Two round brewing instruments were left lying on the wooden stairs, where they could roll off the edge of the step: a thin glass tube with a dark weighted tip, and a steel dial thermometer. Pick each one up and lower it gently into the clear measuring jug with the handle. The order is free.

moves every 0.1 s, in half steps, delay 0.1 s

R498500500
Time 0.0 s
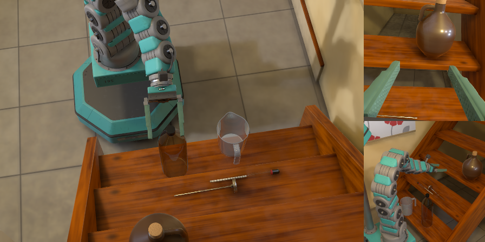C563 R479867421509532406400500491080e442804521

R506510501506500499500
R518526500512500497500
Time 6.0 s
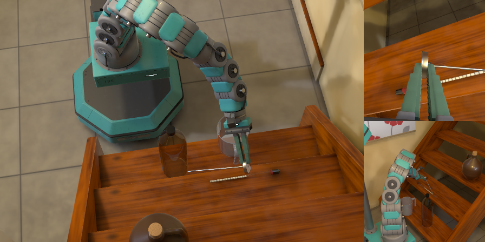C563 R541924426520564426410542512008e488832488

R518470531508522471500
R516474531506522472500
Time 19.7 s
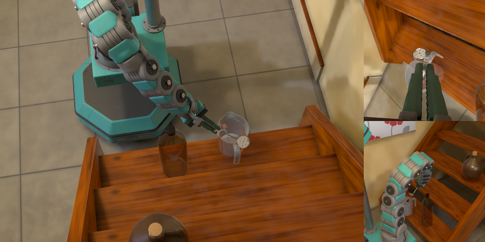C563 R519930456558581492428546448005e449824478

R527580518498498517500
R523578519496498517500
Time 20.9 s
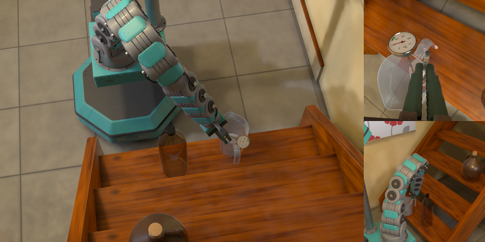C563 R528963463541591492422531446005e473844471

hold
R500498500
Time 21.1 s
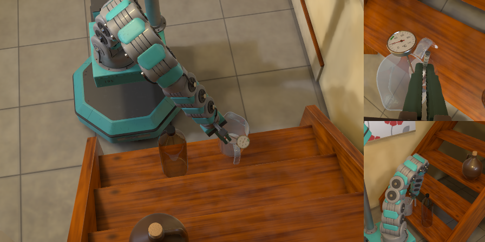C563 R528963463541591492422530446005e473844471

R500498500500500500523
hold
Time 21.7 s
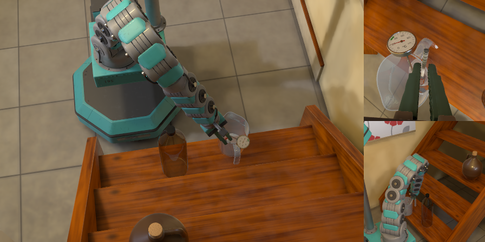C563 R528963462541591492422530446020e473844471

hold
hold
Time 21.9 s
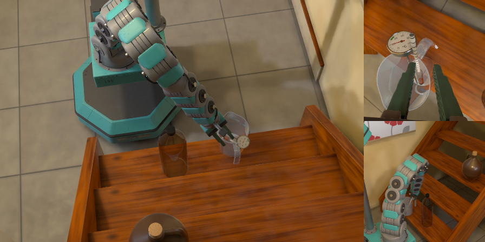C563 R528963462541591492422530446028e473844471

R498494500
R488476503
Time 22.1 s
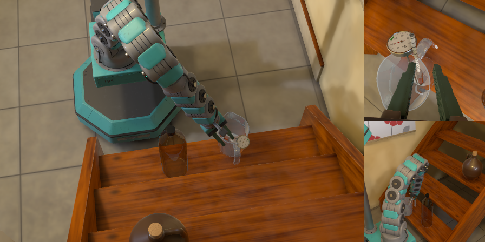C563 R528962462541591492422530446028e473843471

R481452507500500500509
R475428508
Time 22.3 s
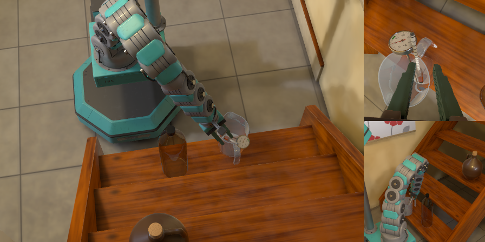C563 R526957463541591492422530446028e471838474

R475410506500498500524
R478398503
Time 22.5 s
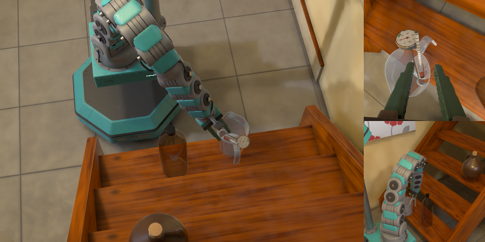C563 R523948464541591491422530445041e470829482

R484402502500500500519
R488418501
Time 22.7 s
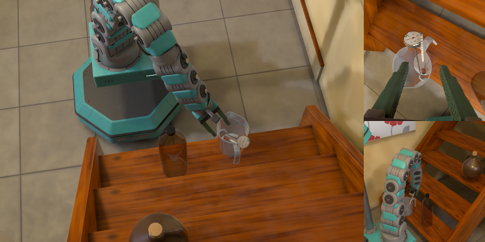C563 R521937464541591491422530445059e469820492

R492438500e501462547
R496466501e501482522
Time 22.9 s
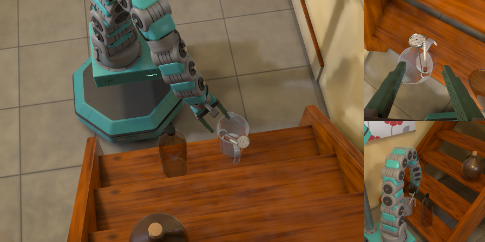C563 R520929464541591491422530445060e469815497

Re503496505
hold
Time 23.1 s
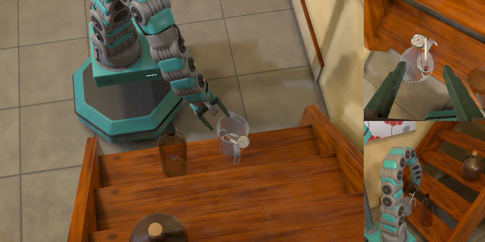C563 R520928464541591491422530445060e469815498

hold
hold
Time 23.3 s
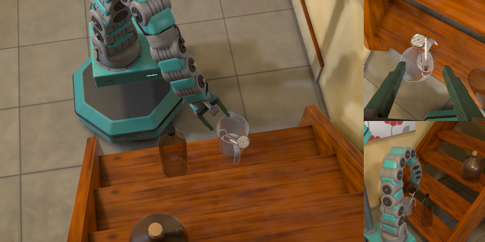C563 R520928464541591492422530445060e469815498

hold
hold
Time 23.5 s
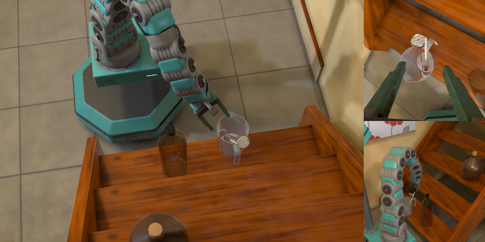C563 R520928464541591492422530445060e469815498

hold
hold
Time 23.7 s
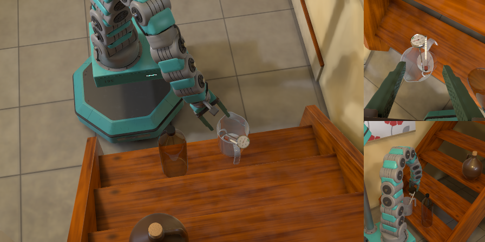C563 R520928464541591492422530445060e469815498

hold
hold
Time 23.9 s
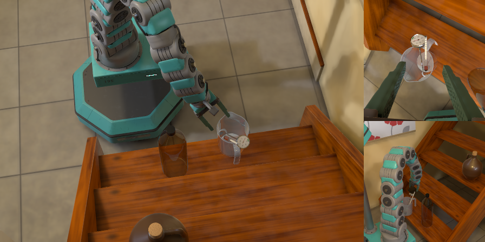C563 R520928464541591492422530445060e469815498

done
